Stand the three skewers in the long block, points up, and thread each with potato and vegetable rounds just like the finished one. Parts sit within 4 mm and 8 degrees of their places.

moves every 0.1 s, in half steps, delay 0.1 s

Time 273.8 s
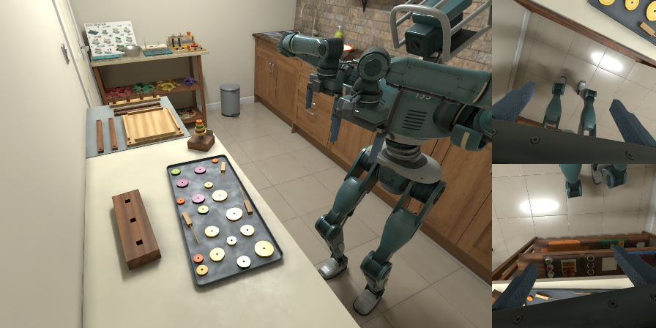C535 R570604484500600501558500419110e546560554 L573594406501600500441501581110e643550383

hold
R500496500 L500496500
R500482500e500482500 L500482500e500482500
R500466500e500464500 L500466500e500464500
R500452500e500454500 L500452500e500454500
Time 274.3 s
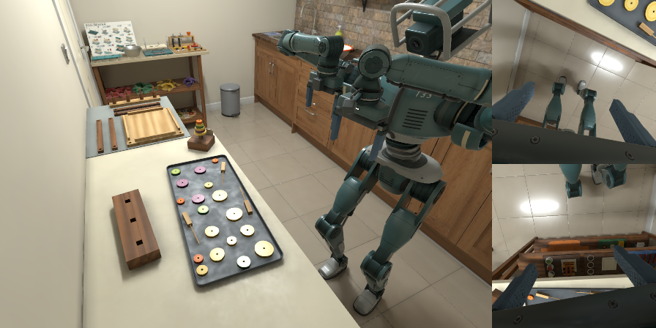C535 R570601484501600501558500419110e546558554 L573592406501600500441501581110e643549383

R500446500e502454499 L500446500e499454502
R500450500e502456499 L500450500e501456502
R500460500e500460500 L501460502e500460500
R500464500e500462500 L500464500e499462498
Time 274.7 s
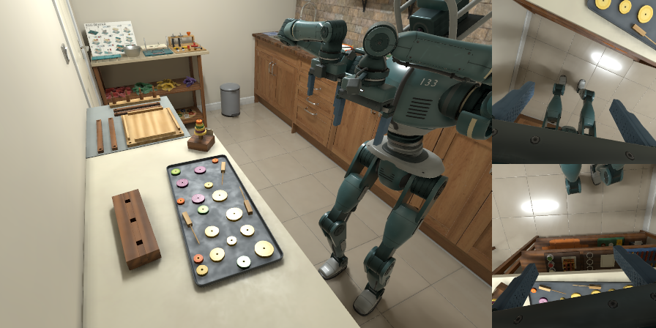C535 R570590484500600501558500419110e546549554 L573581406501600500441501581110e643539383

R500460500e500460500 L499460498e500460500
R500460500e500460500 L500460500e500460500
R500470500e498464501 L500468500e501462498
R500486500e498476501 Le501476496
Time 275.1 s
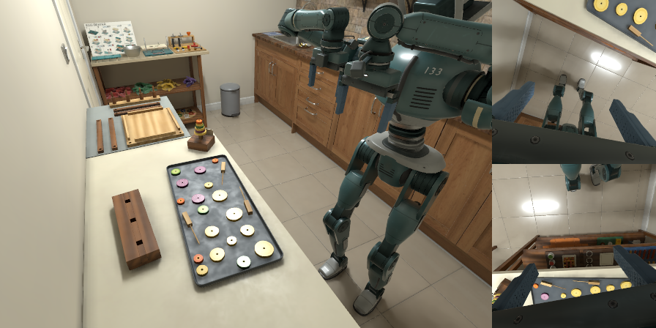C535 R570582484500600501558500419110e546540554 L573573406501600500441500581110e643531383

hold
L500502500
hold
hold
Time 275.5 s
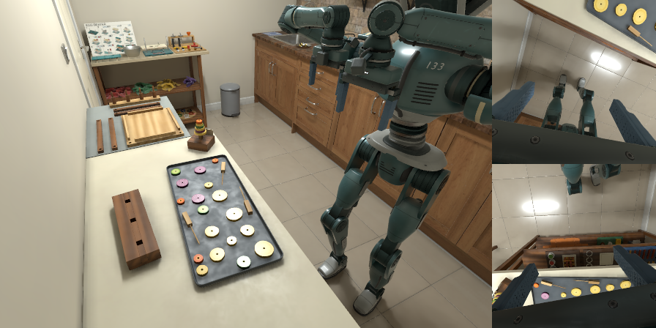C535 R570581484501600501558500419110e546537554 L573572406501600500441501581110e643528382

hold
B505501503
B514503508
B526506515
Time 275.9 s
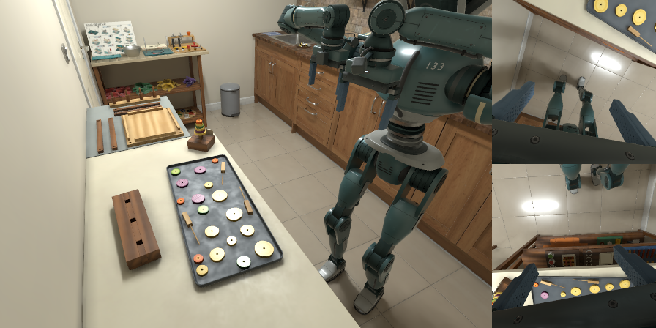C535 R569581483500600501559500419110e545537554 L573572405501600500441501581110e643528382

B537508521
B546510526
B554512531
B560514534
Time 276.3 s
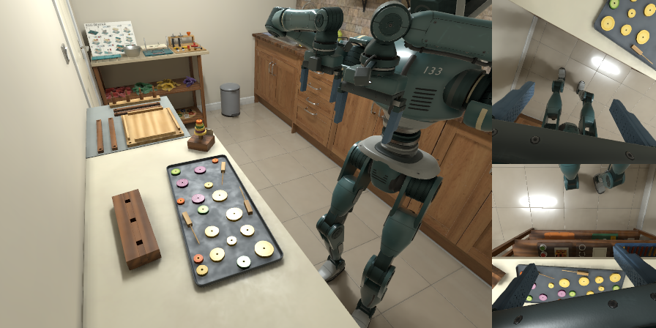C535 R559581464500600501564500423110e532537536 L568572387501600500436501577110e640528371

B564515537
B566516538
B566516538
B564515537
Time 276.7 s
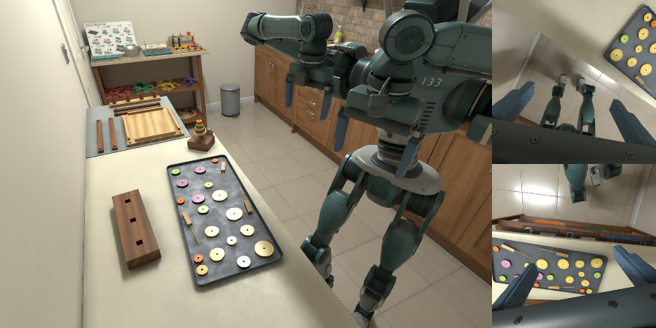C535 R544581432500600501572500430110e511537502 L562572356501600500428501569110e635528349

B560514535
B554513531
B547511527
B537508522
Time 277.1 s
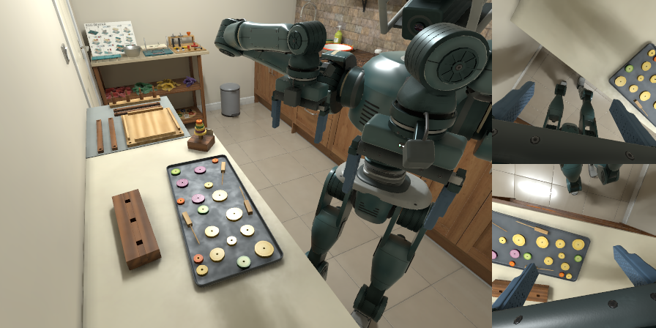C535 R535581401500600501578500438110e494537466 L559572328501600500421500562110e633528327

B527506516
B516503509
hold
hold
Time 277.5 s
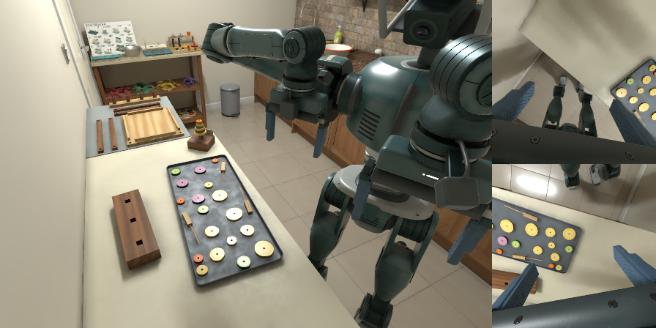C535 R531581389500600501581501441110e487537449 L559572316501600501419500558110e633528316

hold
hold
hold
hold
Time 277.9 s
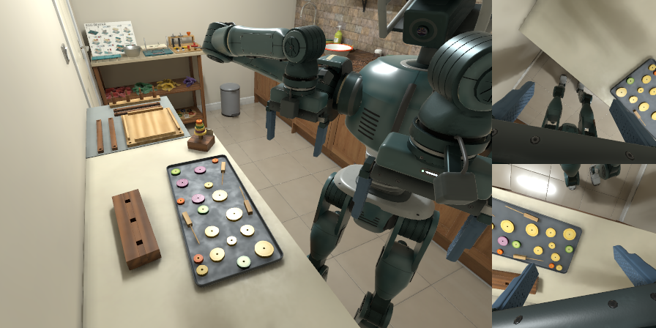C535 R532581390500600501581500441110e487537449 L559572317501600500419501558110e633528316

hold
hold
hold
R501502498500502500500
R503502497499504498500
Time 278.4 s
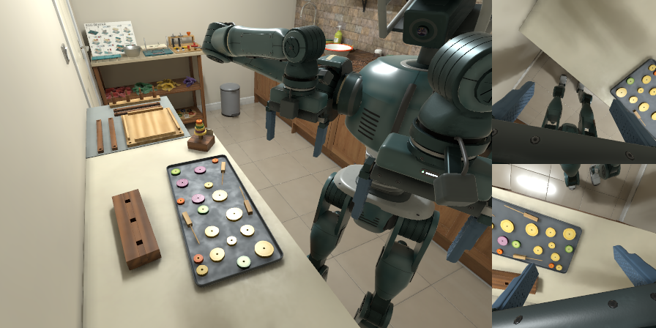C535 R532581389500600501581500441110e487537449 L559572317501600500419501558110e633528316

R505504497499506498500e496510493
R507506496499508496500e495516489
R511508493499510496500e494516487
R512508491498514494500e494516487
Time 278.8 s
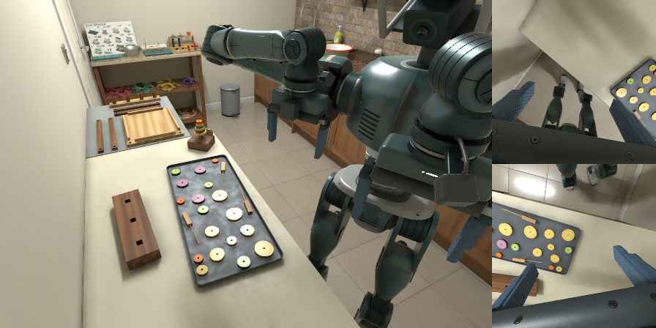C535 R533582389502600500578499438110e486539447 L559572317501600500419501558110e633528316

R514510490498516494500e493520483
R516512490498518492500e492526484
R519514487497520490500e493528481
R521514486499524490500e492530479
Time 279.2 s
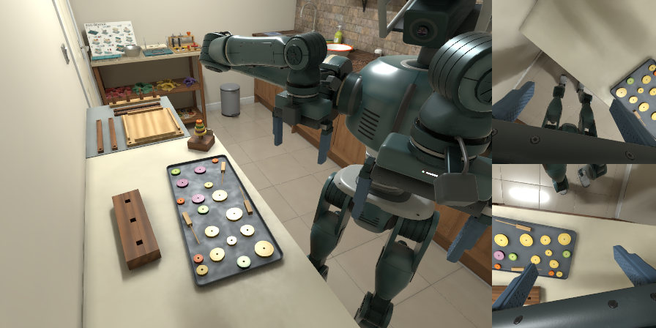C535 R536584387506600499570495429110e484543444 L559572317501600500419501558110e633528316

R521514486499526488500e492538479
R523514486500530485500e492542479
R526514487500532484500e494546479
R527514485501534481500e494552479
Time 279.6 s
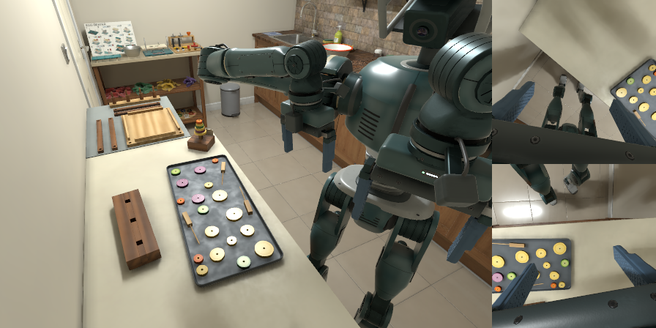C535 R540587384514599497555489417110e483551440 L559572317501600500419501558110e633528316

R527514485503536479500e497556480
R529514484505540478500e495562483
R527512485506544476500e498564486
R527510487507548473500e502566491
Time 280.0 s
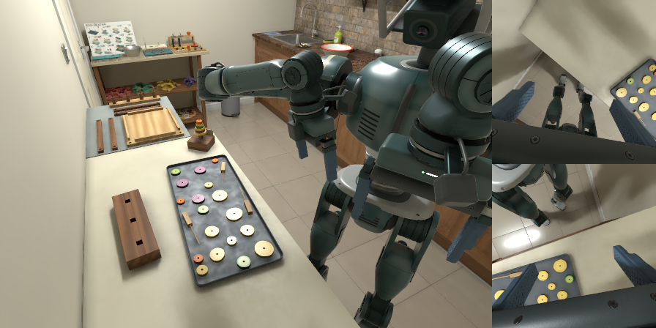C535 R546590380527596493529485405110e482562435 L559572317501600500419501558110e633528316

R525510485509550471500e505574495
R523508486512550468500e508576498
R519508485516554467500e511580501
R514508484517556464500e516580506
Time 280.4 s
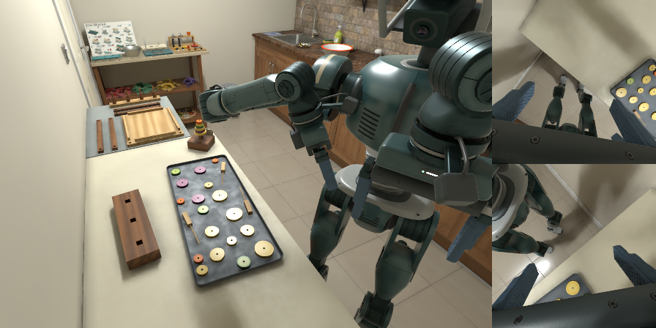C535 R552592378543589487491490401110e483577434 L559572317501600500419501558110e633528316

R510508485521558463500e520580511
R507508486525560460500e522580519
R501508487528562457500e527580524
R495510489530564457500e532578529
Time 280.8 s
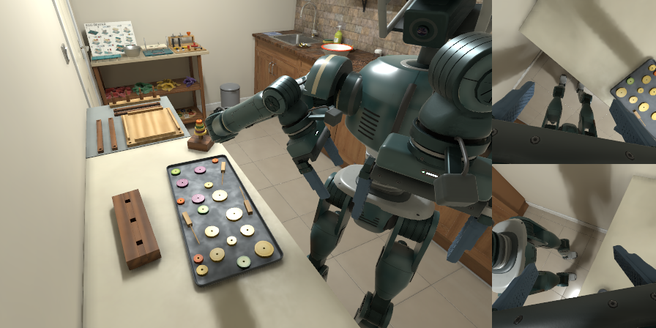C535 R554593374559578478451513414110e487594436 L559572317501600500419500558110e633528316

R489514490534564456500e536574534
R481516491538564455500e539570539
R476520494540562454500e543566545
R470524497542564454500e546562550
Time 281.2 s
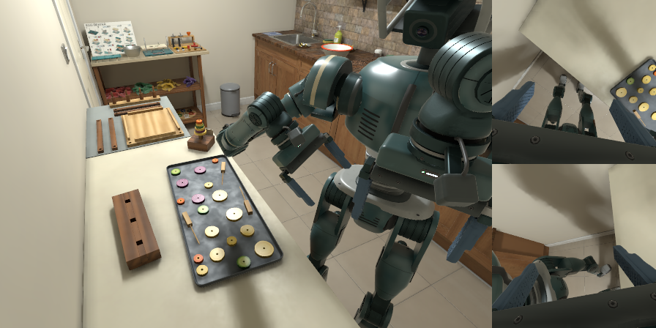C535 R552596372569564466429550451110e494610444 L559572317501600500419500558110e633528316

R465530501544564453500e550558555
R460534504544564453500e552552557
R457538509544564453500e553544560
R455542516544562453500e554536562
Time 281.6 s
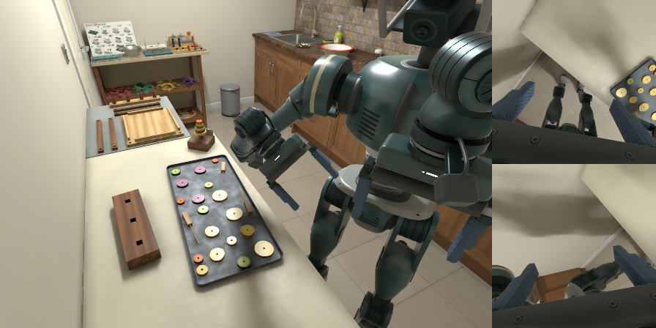C535 R545602372569553451441581505110e504622455 L559572317501600500419500558110e633528316

R454546522545562453500e556530564
R451548527546560455500e556522564
R453548533543558458500e554514562
R453552539541558458500e556510562
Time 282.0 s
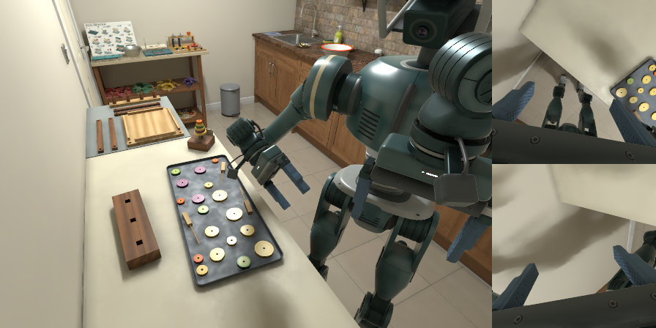C535 R535611376561549438484585551110e516629468 L559572317501600500419500558110e633528316

R456552545541556460500e552504563
R457550549540554463500
R459548550538552465500
R460548554534550466500
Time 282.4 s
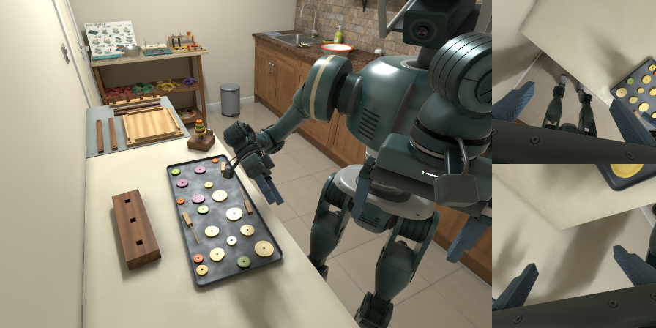C535 R525622386549552430532563570110e528630482 L559572317501600500419500558110e633528316

R463544557533548469500
R468540558530546473500
R472536557529542476500e536480544
R475532554527540478500e530476542
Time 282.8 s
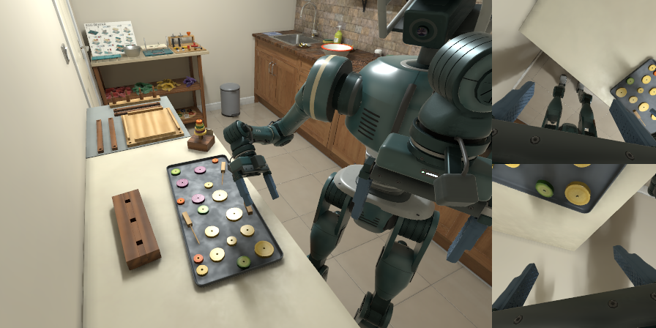C535 R517631397536560429569535564110e538627492 L559572317501600500419500558110e633528316

R476528552524536481500e527476538
R480524549521532484500e527480532
R485520545519528487500e524482527
R488518540516526490500e521482523
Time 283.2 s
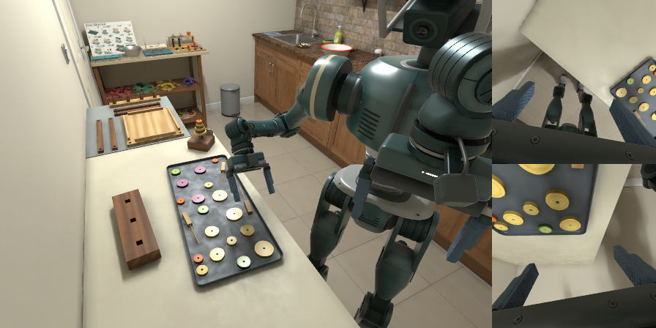C535 R512637409527568431587513547110e544623500 L559572317501600500419501558110e633528316

R488514534512522491500e516484521
R491510527511516493500e512488513
R493508520509512494500e509490510
R495506514505508497500
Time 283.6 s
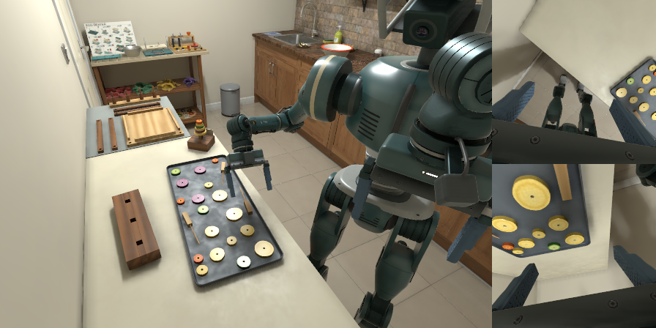C535 R509640416521573435594502533110e548620505 L559572317501600500419500558110e633528316

R498502507
R499500502502502499500
hold
R500500500
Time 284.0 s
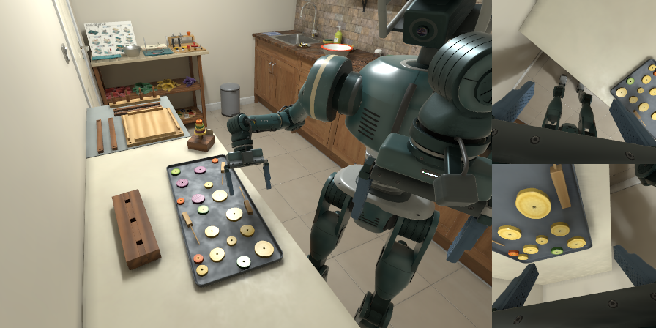C535 R509641418519574436596500529110e549619505 L559572317501600500419501558110e633528316

hold
R500504500500500500460
R500514500500500500460
R500526500500500500460
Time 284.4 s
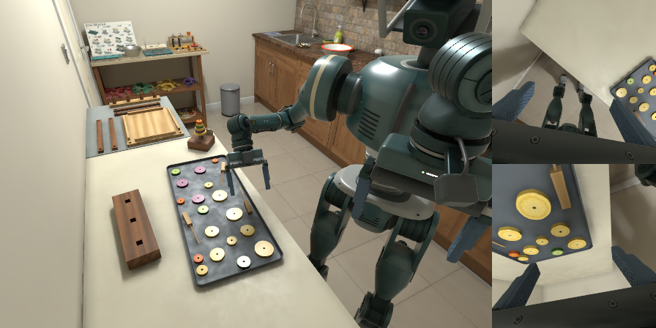C535 R509642418519574436596500529100e549619505 L559572317501600500419501558110e633528316

R500544500500500500460
R500554500500500500460
R500546500500500500460
R501530502500500500460
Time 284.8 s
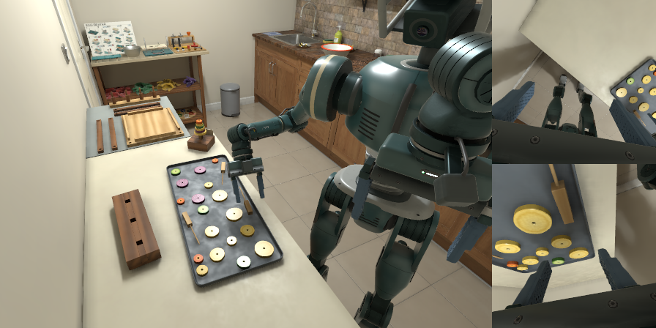C535 R509651418520574436596500529064e551620505 L559572317501600500419501558110e633528316

R500514500500500500460
R502504499500500500460
R500500500500500500465
hold
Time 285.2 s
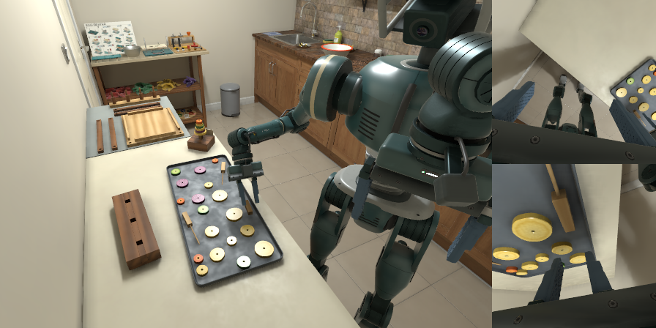C535 R509654418519574436596500529028e553621504 L559572317501600500419501558110e633528316

hold
hold
R500490500
R498464499
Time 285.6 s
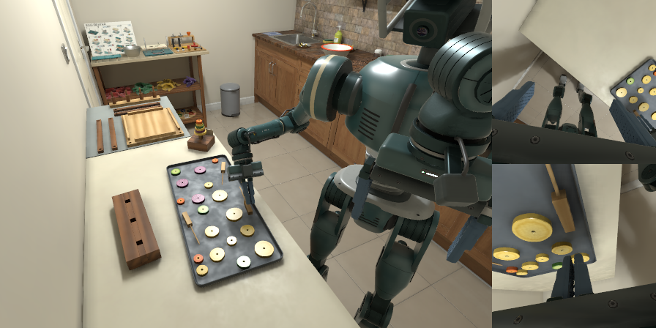C535 R509653418520574436596500529004e553621504 L559572317501600500419501558110e633528316

R498434499
R500432500
R502458501
hold
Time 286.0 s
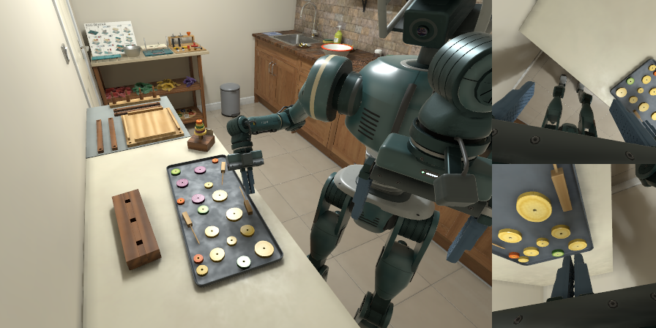C535 R509642418519574436596500529004e549619505 L559572317501600500419501558110e633528316

R500498500
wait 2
R500508500
R500520500
R500538500
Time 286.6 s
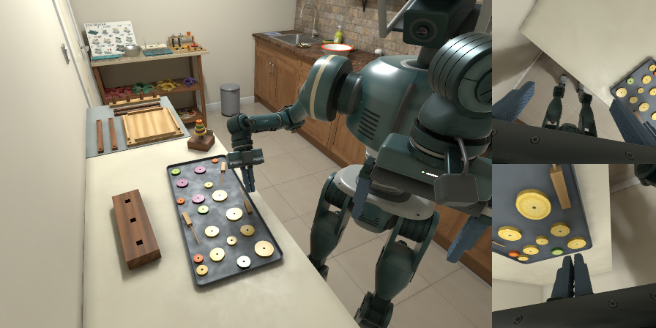C535 R509641418520574436596500529004e549619505 L559572317501600500419501558110e633528316

R500552500
R500550500
R500538500
R500522500
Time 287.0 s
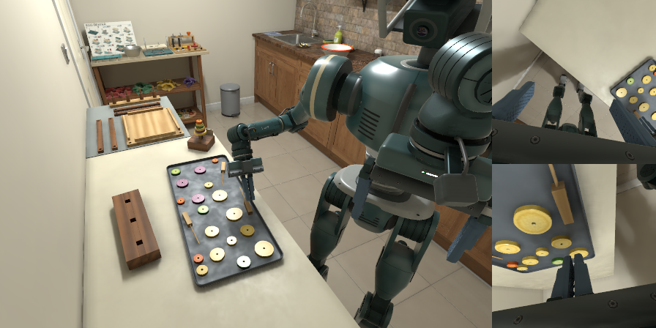C535 R509651418520574436596499529004e552620505 L559572317501600500419501558110e633528316

hold
hold
R498504509
R495512520
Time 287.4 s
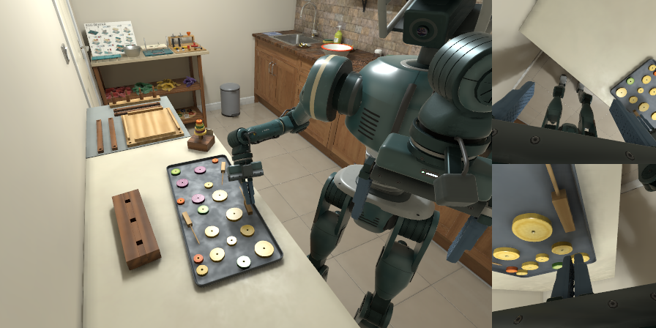C535 R509654418520574436596500529004e553620504 L559572317501600500419501558110e633528316

R493524535
R490534542
R494534531
R497530513
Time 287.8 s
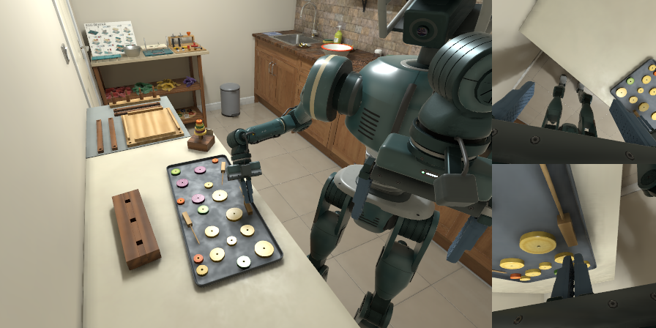C535 R507658425519574436596500529004e556619506 L559572317501600500419501558110e633528316

R499522502
R498514499
R495506497
R491504498
